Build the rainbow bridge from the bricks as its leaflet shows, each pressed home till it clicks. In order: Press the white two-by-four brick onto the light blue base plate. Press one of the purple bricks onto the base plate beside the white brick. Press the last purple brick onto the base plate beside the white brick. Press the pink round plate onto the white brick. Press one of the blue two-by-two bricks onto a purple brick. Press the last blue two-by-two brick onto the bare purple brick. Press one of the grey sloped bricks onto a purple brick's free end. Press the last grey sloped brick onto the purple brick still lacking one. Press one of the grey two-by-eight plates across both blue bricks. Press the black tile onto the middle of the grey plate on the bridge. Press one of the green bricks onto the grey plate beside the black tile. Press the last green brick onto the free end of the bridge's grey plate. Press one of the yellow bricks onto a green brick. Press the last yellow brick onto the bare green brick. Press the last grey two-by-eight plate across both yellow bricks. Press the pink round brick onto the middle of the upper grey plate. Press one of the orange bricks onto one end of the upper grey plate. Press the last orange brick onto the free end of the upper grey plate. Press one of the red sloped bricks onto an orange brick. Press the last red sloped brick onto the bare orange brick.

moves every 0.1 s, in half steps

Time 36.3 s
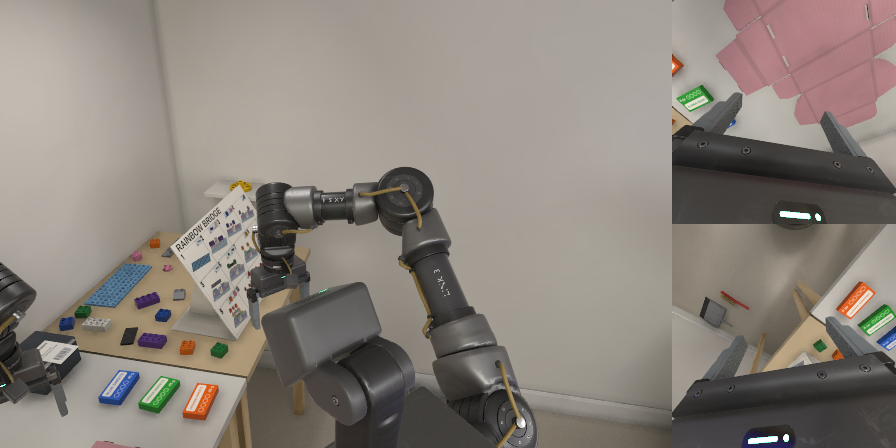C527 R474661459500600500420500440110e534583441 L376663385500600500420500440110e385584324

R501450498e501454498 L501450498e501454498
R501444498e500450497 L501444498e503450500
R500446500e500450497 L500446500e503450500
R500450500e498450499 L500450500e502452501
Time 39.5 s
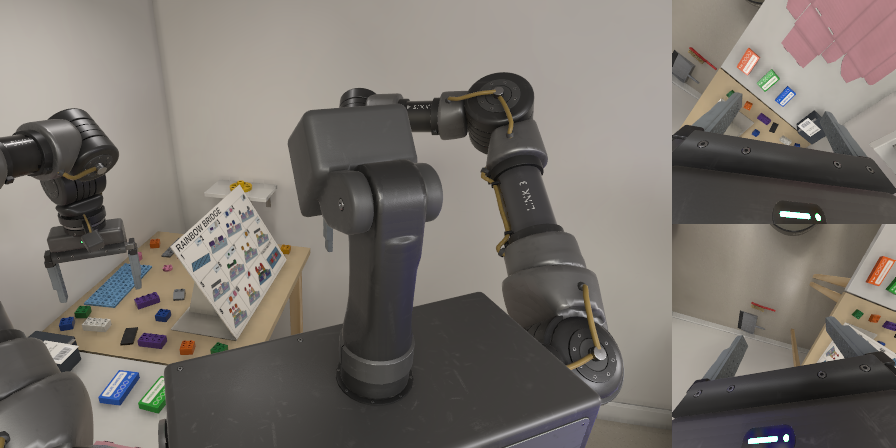C527 R519621468500600500406500467110e570543433 L402623428500600500406500467110e392544367

B506500425
L502498499 B506500428
B505500434
B504500440
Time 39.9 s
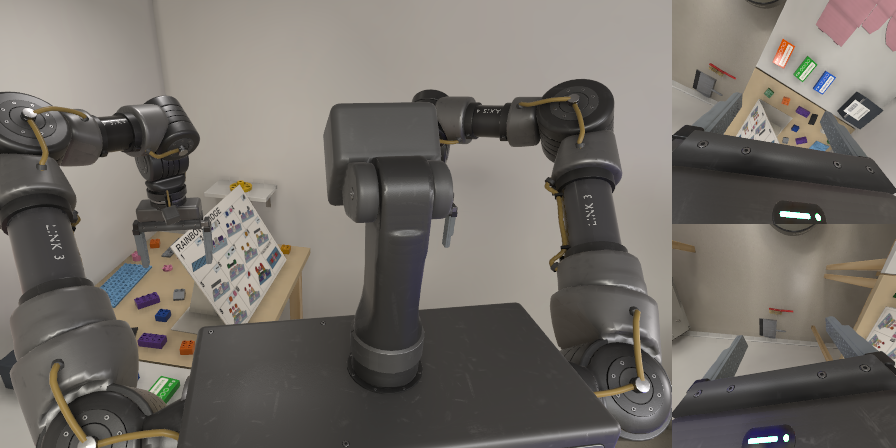C527 R551621466500600500401500488110e594543421 L429623453500600500401500488110e405544395

B503500450
R496498498 B503500462
L496500498 B502500475
L494500498 B501500488
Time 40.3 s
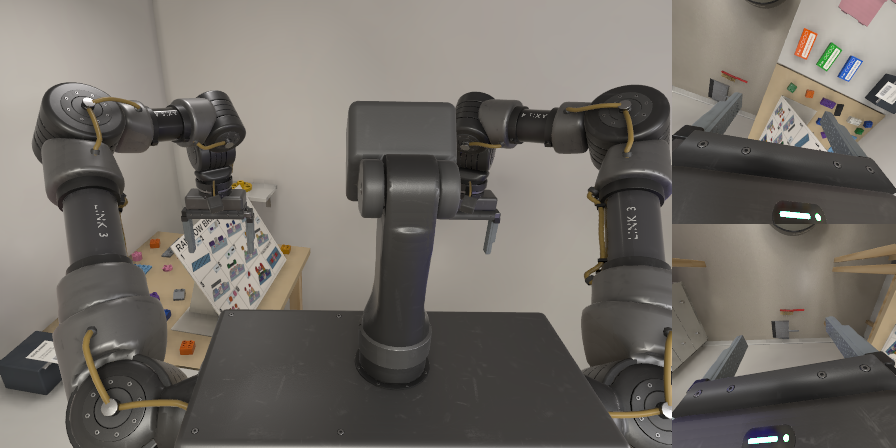C527 R568621462500600500400500500110e605543412 L445622463500600500400500500110e415544409

R494498502 L492500498 B503500496
B508500499
B515500497
B523500495
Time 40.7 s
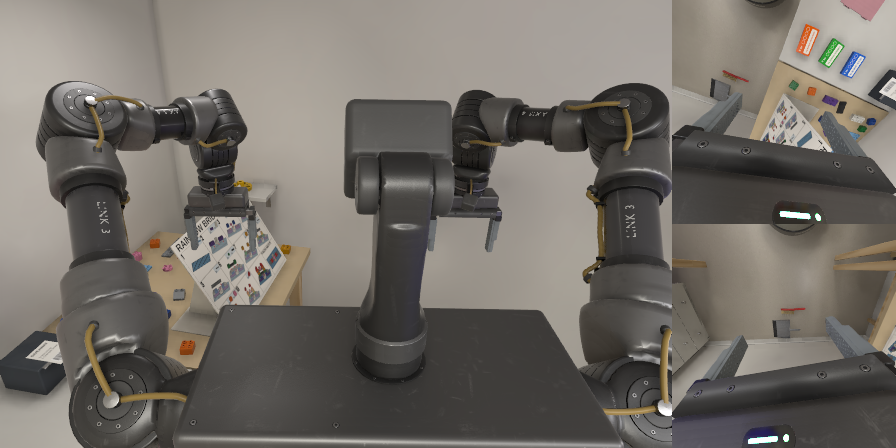C527 R569620464500600500400500501110e606543415 L445622466500600500400500501110e415544413

B530500492
B537500490
R500502502 B543499488
B548499487
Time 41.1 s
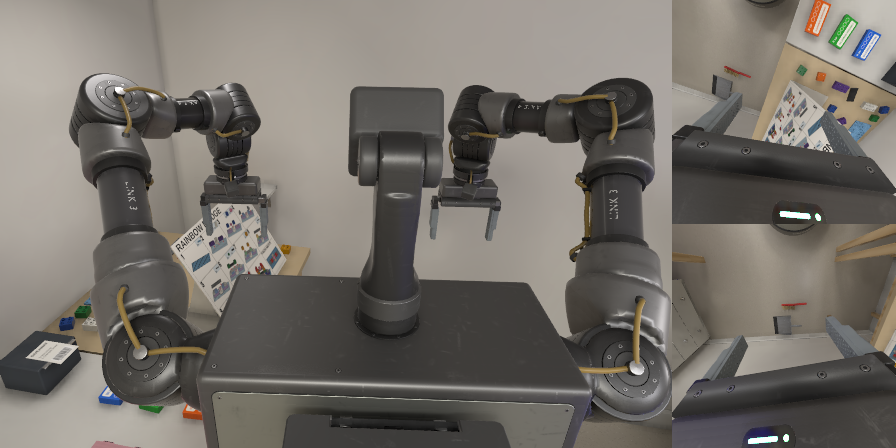C527 R573621479500600500400500504110e608543428 L450622484500600500400500504110e418544431

B553499488
B558499488
B561499486
B564499485
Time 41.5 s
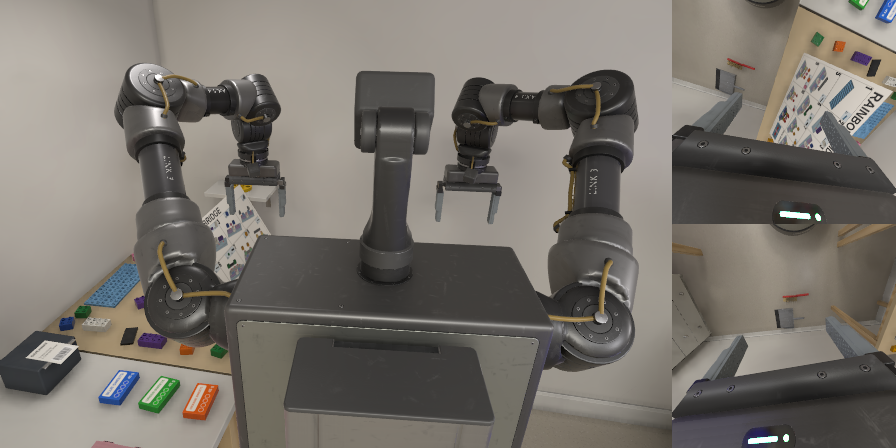C527 R580621501500600500400500508110e613543448 L457622511500600500400500508110e423544459

B567499485
B569499484
B570499484
B570499483
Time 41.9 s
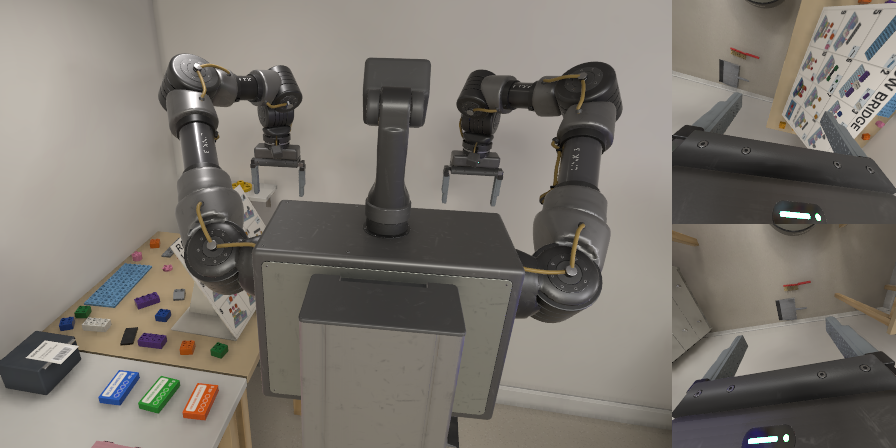C527 R590621527500600500401500513110e620543473 L468622543500600500401500513110e431544493

B569499484
B566499484
B565499485
B561499486
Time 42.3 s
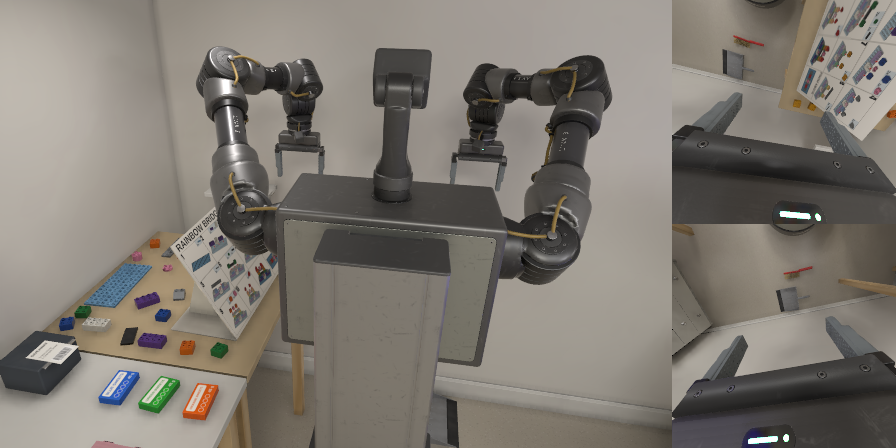C527 R601621553500600500402500518110e628543497 L479623575500600500402500518110e440544526

B558499487
B553499487
B548499489
B542499491
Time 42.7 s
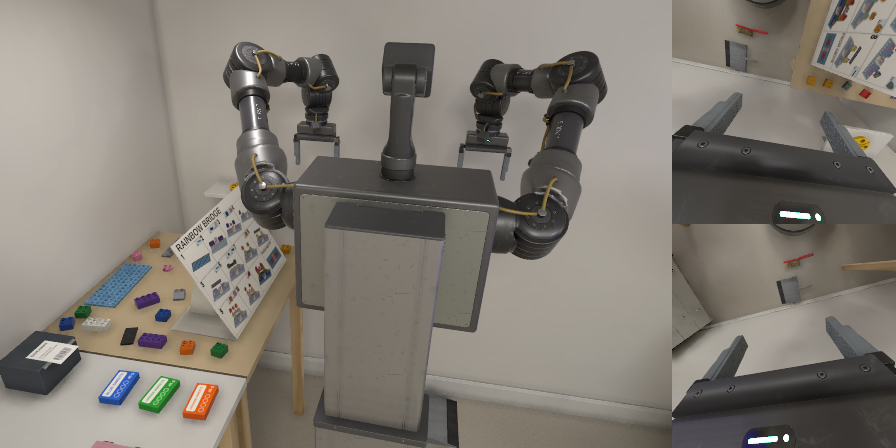C527 R610621573500600499402500522110e636543516 L490623600500600499402500522110e449544553

B536499493
B529500494
B522500496
B515500497
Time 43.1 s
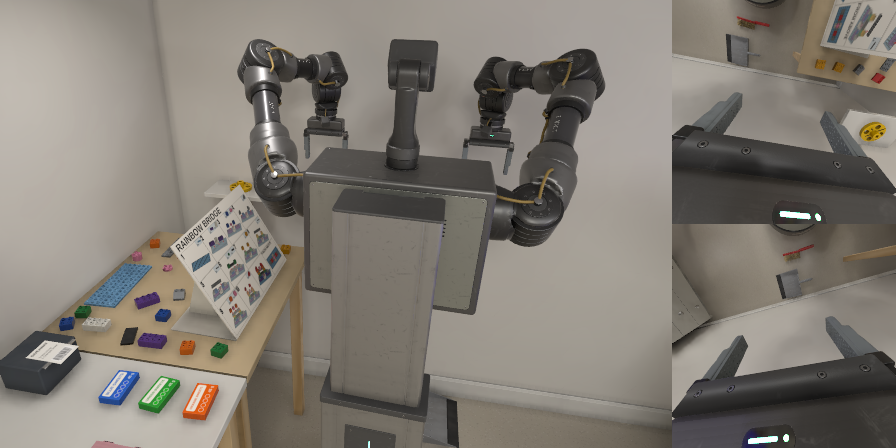C527 R616621585500600499403500524110e640543527 L496623614500600499403500523110e454544567

B508500497
B502500493
B499500482
B499500473
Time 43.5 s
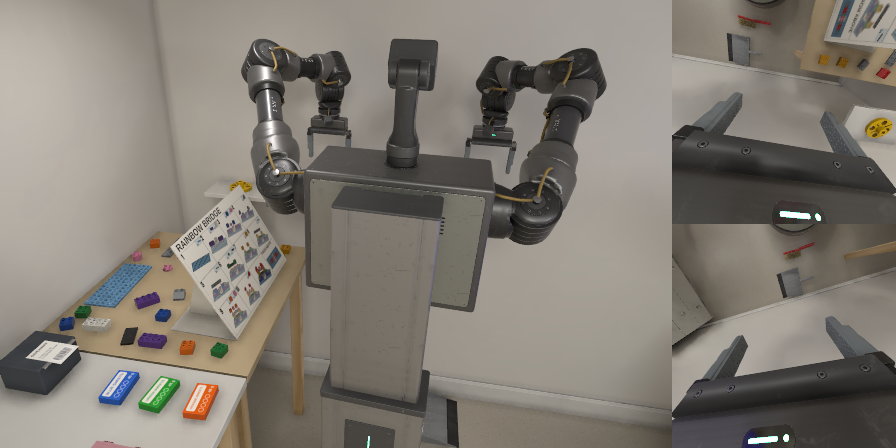C527 R619621584500600500403500526110e642543526 L500623616500600500403500526110e457544571

R506500498 L506500498 B500500475
hold
R499502503 L499502503
hold
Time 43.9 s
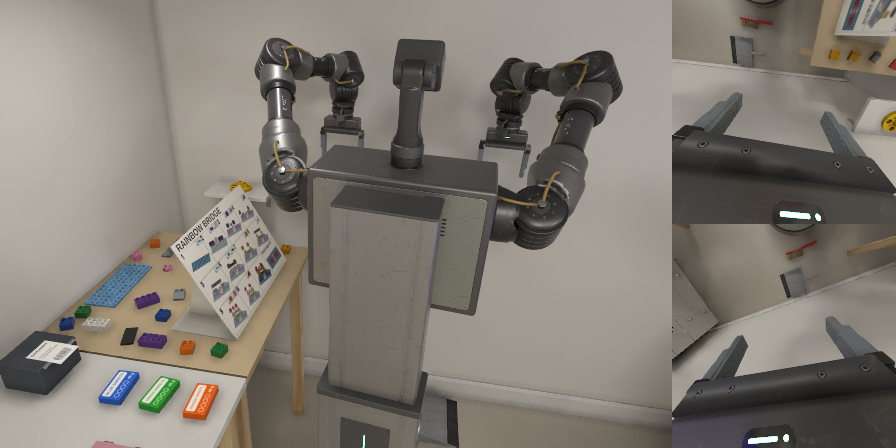C527 R626621580500600500405500530110e645543521 L508623617500600500405500530110e463544574

hold
hold
R506500498
hold
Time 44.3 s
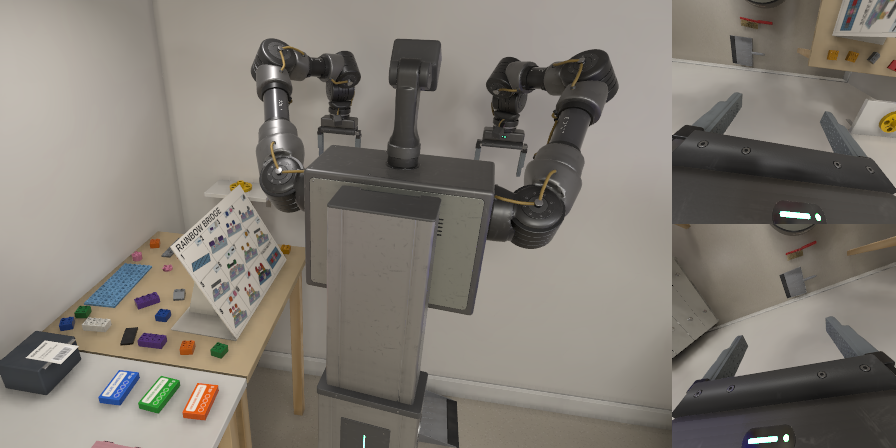C527 R624621580500600500405500530110e645543521 L507623617500600500405500530110e462544574

hold
hold
hold
hold
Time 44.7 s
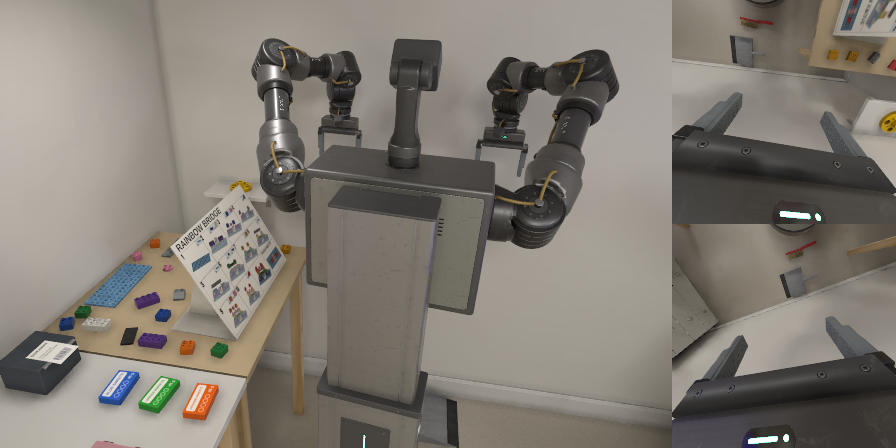C527 R624621580500600500405500530110e645543521 L507623617500600500405500530110e462544574

hold
L505504488495502497500
L509514468487508492500
L513524440476516482500
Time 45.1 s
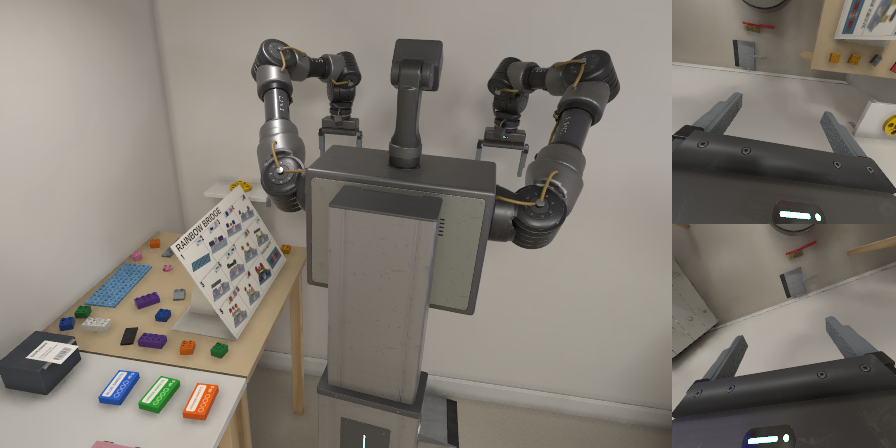C527 R625621580500600500405500530110e645543521 L508624615502600496405503532110e461545574

L516528411467522475500e440546515
L514524385458528467500e421564516
L510512365451534459500e407574510
L498494352450538453500e398580501
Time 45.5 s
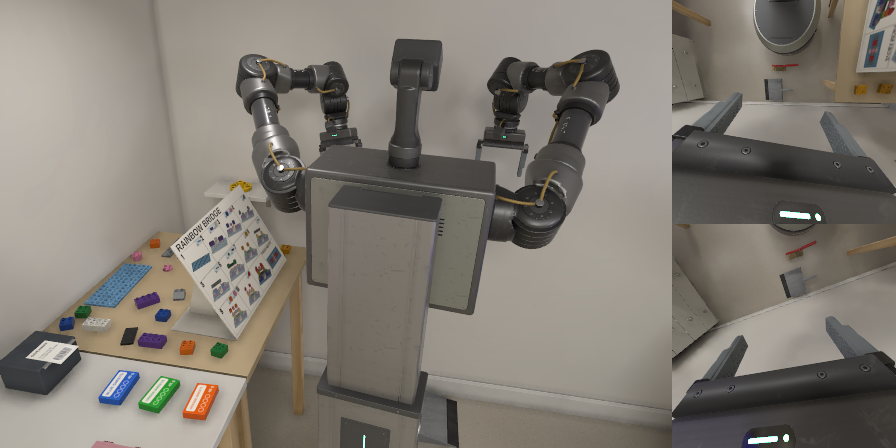C527 R624621580500600500405500530110e645543521 L511628594519593469416532544110e446556577

L481474347451540450500e390586488
L462460344457540449500e385592475
L443452350462540451500e384590463
L427452359469538453500e392582450
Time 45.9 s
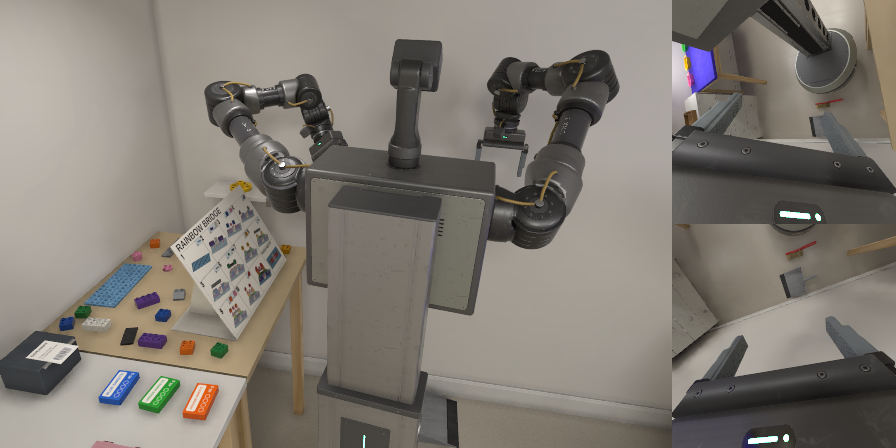C527 R624621580500600500405500530110e645543521 L504622564534570438446569548110e425573573

L421456374475534460500e402572443
L423464388481530466500e416560440
L430472404485526473500e430548444
L440480422490520480500e447538450
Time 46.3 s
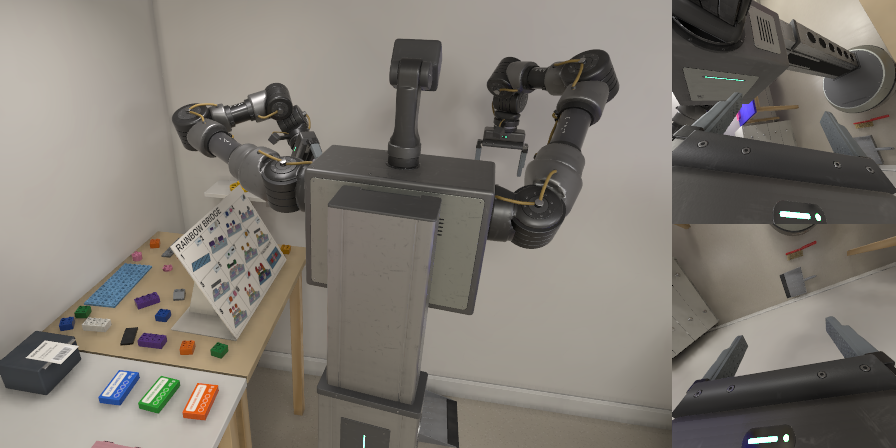C527 R624621580500600500405500530110e645543521 L489615542534553422474585546110e407585561

L455488445494514487500
L473492469496508493500
L489496487
hold
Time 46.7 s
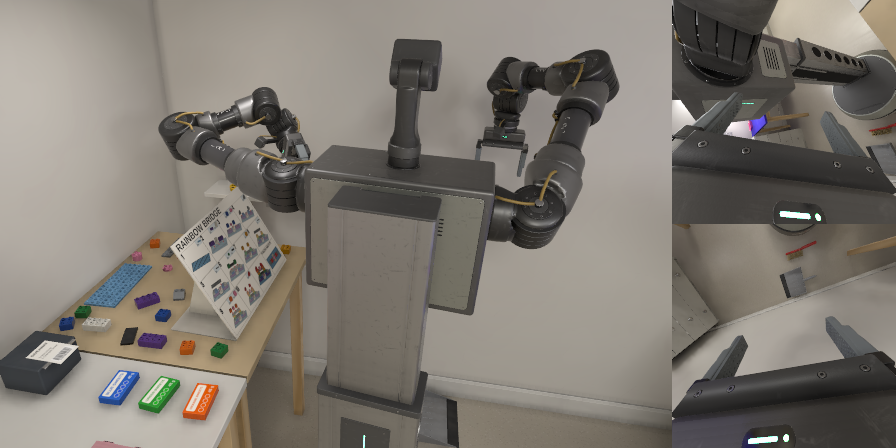C527 R624621580500600500405500530110e645543521 L483613534533549419482587545110e402588555

hold
hold
L499500498
hold
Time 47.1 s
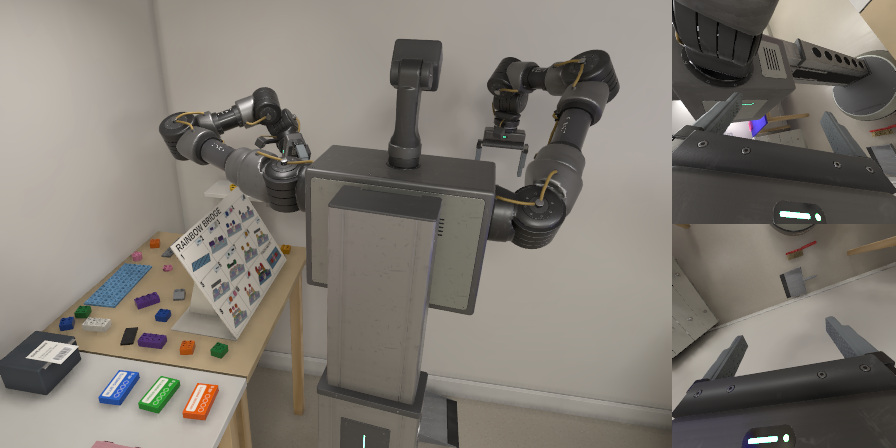C527 R624621580500600500405500530110e645543521 L483613534532548419482588545110e402588555

L501498502499498496500
L501496510496492489500
L498494520495486483500
L492492528495480476500
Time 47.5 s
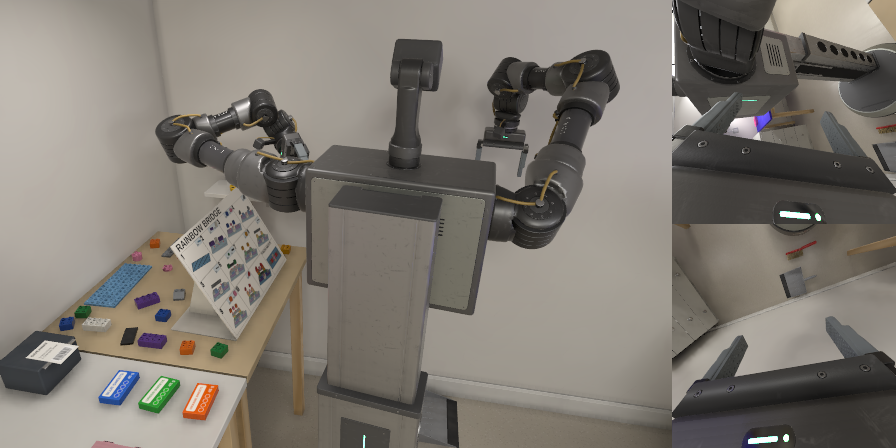C527 R624621580500600500405500530110e645543521 L483612536539544419486589542110e399590552

L487490538495474470500
L478490549496466466500
L463492558497458463500
L447494565503452463500
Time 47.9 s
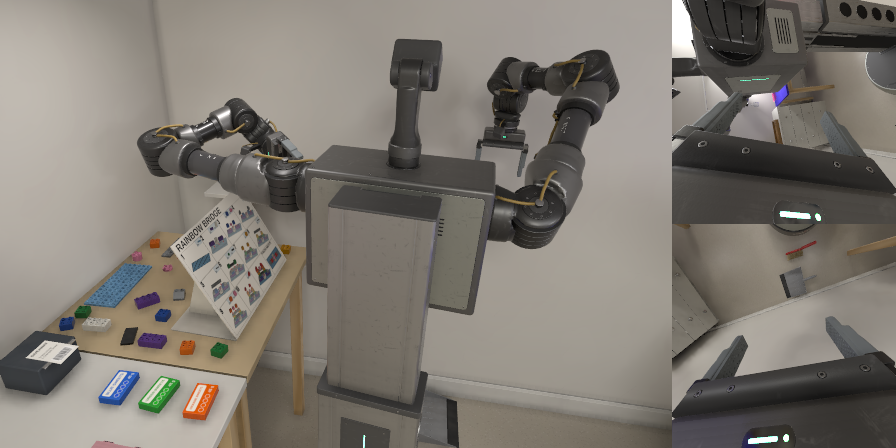C527 R624621580500600500405500530110e645543521 L479611545564530430497593538110e391595538

L427496567508446466500e452510374
L407498565514442471500e460494364
L387500561520438477500e467478355
L371498549525438486500e483466359
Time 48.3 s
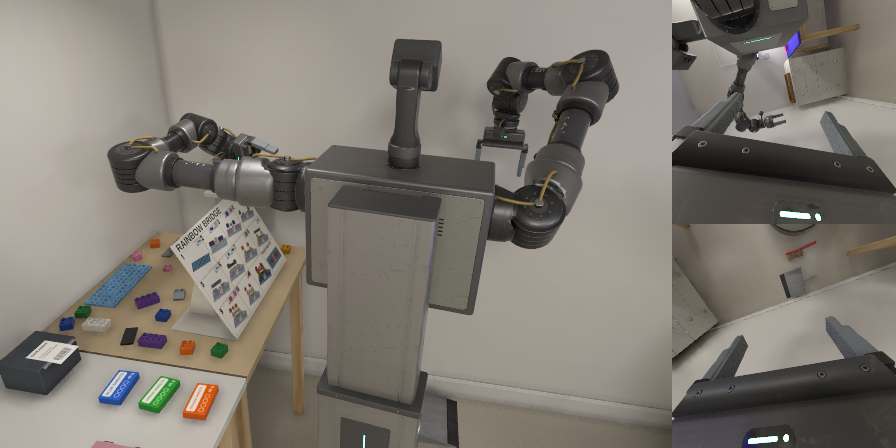C527 R624621580500600500405500530110e645543521 L461610558591519462501589546110e383595512

L356496537528440495500e492454366
L349490520530442503500e505444369
L351482505531446511500e514436378
L354474489531450518500e526430387
